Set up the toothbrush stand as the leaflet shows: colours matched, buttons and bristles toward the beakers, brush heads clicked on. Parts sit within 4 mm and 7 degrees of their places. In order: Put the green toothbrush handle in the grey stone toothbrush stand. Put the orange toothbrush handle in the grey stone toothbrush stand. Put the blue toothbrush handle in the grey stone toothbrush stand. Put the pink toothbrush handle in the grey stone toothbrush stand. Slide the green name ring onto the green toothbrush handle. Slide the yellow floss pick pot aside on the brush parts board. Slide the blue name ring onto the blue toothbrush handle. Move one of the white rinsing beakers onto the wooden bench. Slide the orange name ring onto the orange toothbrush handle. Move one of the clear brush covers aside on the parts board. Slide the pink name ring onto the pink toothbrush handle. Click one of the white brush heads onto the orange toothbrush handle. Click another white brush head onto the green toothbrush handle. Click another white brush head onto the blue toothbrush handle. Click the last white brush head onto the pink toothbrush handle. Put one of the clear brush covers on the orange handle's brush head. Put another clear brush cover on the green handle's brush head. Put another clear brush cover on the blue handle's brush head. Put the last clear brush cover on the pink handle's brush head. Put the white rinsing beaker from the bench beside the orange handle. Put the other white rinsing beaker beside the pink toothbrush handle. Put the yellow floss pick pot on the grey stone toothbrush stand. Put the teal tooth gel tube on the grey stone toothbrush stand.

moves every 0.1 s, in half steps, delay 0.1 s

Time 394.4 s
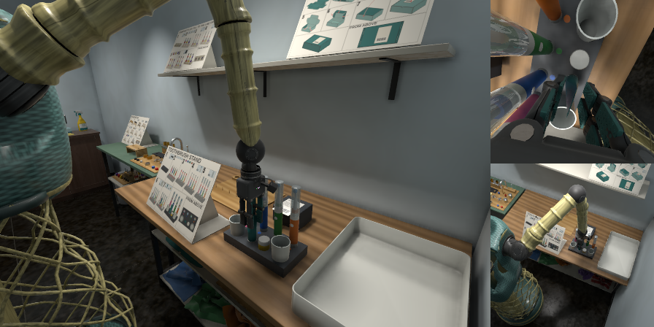C518 R502602414500600500433500426033e480426410

R500450500
R497440499
R489440495
R477438477e462444477
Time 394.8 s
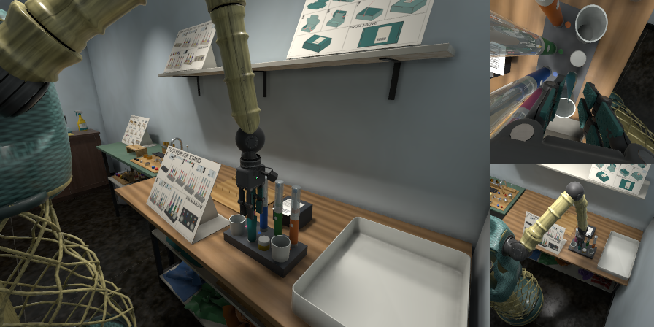C518 R502590414500600500433500426033e473415409

R464436462500502500500e459438462
R451434451e453434457
R446432447498500501540e449434458
R450436452498500501540e447438462
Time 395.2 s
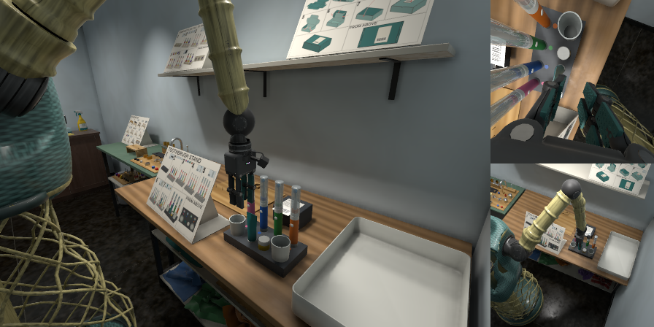C518 R492576404500600501432501427033e463401399

R456444457498500501540
R468460468498500501540
R482476481498500501540
R492490491
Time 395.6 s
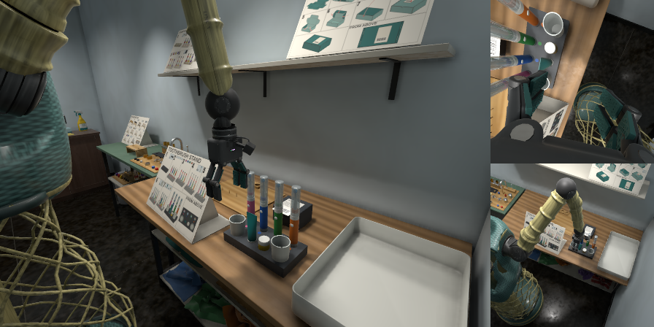C518 R485566396500600500432500427104e454392393

hold
hold
hold
hold
